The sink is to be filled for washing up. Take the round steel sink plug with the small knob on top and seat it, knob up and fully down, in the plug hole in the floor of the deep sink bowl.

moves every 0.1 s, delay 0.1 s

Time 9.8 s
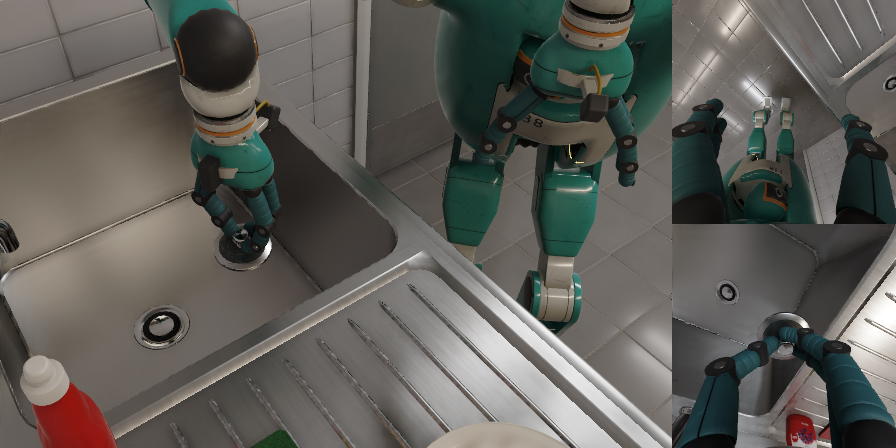C545 R471637386500600500589500455006t500486645i512503645m488515647e455592455 L557613388499600500401499517126t500575645i512426647m488426647e632569390

R457505530
R458510529i500498499m500481492
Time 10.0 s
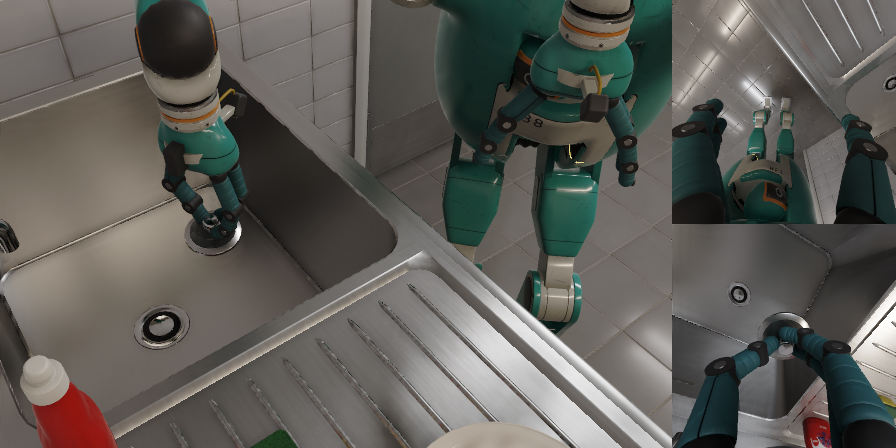C545 R461638392501600500589499455006t500486645i512503645m488515647e452590463 L557613388499600500401499517126t500575645i512426647m488426647e632569390

R460515528
R461521527
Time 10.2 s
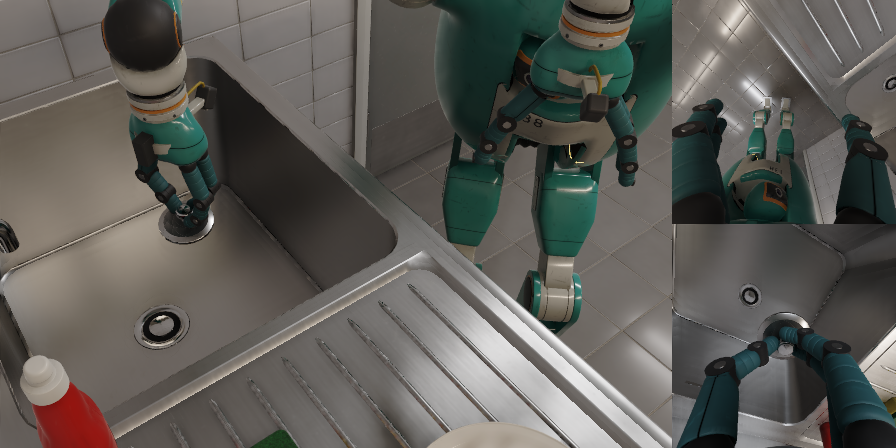C545 R454639397501600500589499455006t500486645i512503645m488515647e451587471 L557613388499600500401499517126t500575645i512426647m488426647e632569390

R464527525
R469534522
